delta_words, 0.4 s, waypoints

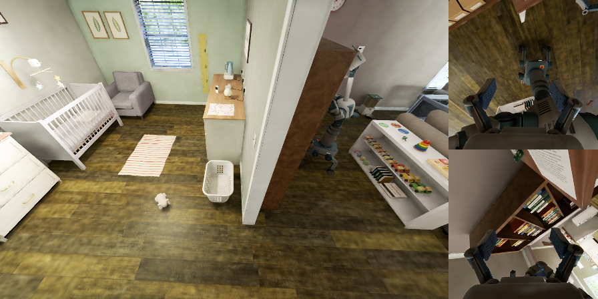R 1079 1094 2082, -84 -1 -55, 37 73 -58, 96. L 1187 945 1835, 0 100 0, 47 0 88, 96. Base. Camera 1233, 1 69 72, 100 -1 0

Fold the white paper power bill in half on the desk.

R right 14 down 13 away 9 tipnear 52 cw 12 tipright 13 L right 0 B500500500
